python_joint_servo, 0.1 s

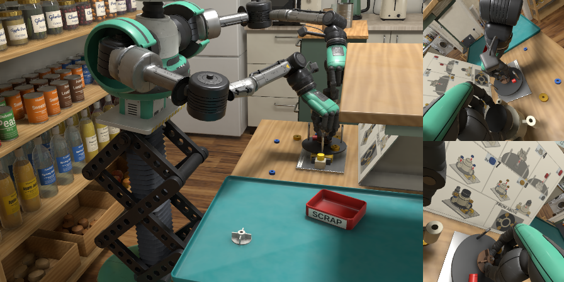R joints 83 20 -83 90 40 -91 87, 570 -14 65, 0 -1 -100, 95 -32 0, 4, tips 15 32 124, 17 58 124, 6 44 72, -10 40 64, -21 39 58. L joints 105 47 -97 82 121 -62 -46, 567 146 149, 0 0 -100, -27 96 0, 27, tips 15 -18 124, 16 -75 125, 6 -45 63, -10 -43 56, -22 -42 51. Torso joints 240. Base. Camera 685 -1207 558, -33 86 -39, 94 34 -5
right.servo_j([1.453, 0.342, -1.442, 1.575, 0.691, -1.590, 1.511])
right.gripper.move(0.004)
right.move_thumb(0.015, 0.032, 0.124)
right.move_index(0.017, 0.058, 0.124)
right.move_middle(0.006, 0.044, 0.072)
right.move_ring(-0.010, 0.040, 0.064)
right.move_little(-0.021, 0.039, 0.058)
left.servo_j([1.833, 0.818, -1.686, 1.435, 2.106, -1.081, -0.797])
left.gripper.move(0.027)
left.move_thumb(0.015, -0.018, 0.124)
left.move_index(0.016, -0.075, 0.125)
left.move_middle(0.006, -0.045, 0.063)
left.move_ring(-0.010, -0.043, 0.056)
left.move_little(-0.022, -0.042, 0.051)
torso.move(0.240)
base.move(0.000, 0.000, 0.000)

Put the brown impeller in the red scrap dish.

right.servo_j([1.487, 0.346, -1.445, 1.586, 0.723, -1.602, 1.512])
right.gripper.move(0.000)
right.move_thumb(0.016, 0.041, 0.121)
right.move_index(0.018, 0.049, 0.122)
right.move_middle(0.006, 0.044, 0.069)
right.move_ring(-0.010, 0.040, 0.061)
right.move_little(-0.020, 0.039, 0.055)
left.servo_j([1.833, 0.818, -1.686, 1.436, 2.106, -1.082, -0.796])
left.gripper.move(0.012)
left.move_thumb(0.017, -0.044, 0.118)
left.move_index(0.018, -0.050, 0.119)
left.move_ring(-0.010, -0.043, 0.055)
left.move_little(-0.021, -0.041, 0.051)
